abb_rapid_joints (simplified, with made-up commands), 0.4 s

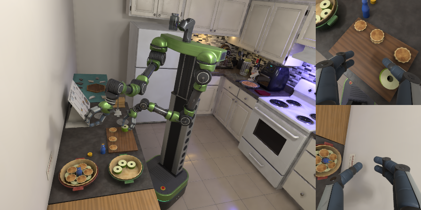R joints -23 63 54 -6 -96 23, 865 49 1281, 88 1 -48, 48 -6 87, 26, tips 0 -22 145, 12 21 147, -12 21 146. L joints -54 2 105 -2 -61 130, 441 -140 969, 57 11 -81, 2 -99 -11, 66, tips 0 42 145, 12 -41 147, -12 -41 147. Torso joints 729. Camera 1327 875 1916, -68 -56 -47, -68 72 13
T_ROB_R: MoveAbsJ [-23.1,62.6,54.3,-5.9,-96.1,23.2], v10, fine, tool0;
T_ROB_R: g_MoveTo 26.3;
T_ROB_R: Set_thumb [0.0,-22.5,145.2];
T_ROB_R: Set_index [11.5,21.0,146.8];
T_ROB_R: Set_middle [-11.5,20.8,146.3];
T_ROB_L: MoveAbsJ [-53.9,1.9,104.8,-2.4,-60.9,130.5], v10, fine, tool0;
T_ROB_L: g_MoveTo 65.6;
T_ROB_L: Set_thumb [0.0,41.9,145.4];
T_ROB_L: Set_index [11.5,-40.9,146.6];
T_ROB_L: Set_middle [-11.5,-40.7,146.7];
Set_torso [728.8];

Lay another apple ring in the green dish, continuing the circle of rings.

T_ROB_R: MoveAbsJ [-23.1,62.6,54.2,-5.9,-96.0,23.2], v10, fine, tool0;
T_ROB_R: g_MoveTo 26.8;
T_ROB_R: Set_thumb [0.0,-23.0,145.3];
T_ROB_R: Set_index [11.5,21.6,146.6];
T_ROB_R: Set_middle [-11.5,20.9,146.2];
T_ROB_L: MoveAbsJ [-66.2,6.0,94.7,-17.7,-54.8,146.3], v300, fine, tool0;
T_ROB_L: g_MoveTo 66.2;
T_ROB_L: Set_thumb [0.0,42.2,145.4];
T_ROB_L: Set_index [11.5,-40.7,146.6];
T_ROB_L: Set_middle [-11.5,-41.5,146.7];
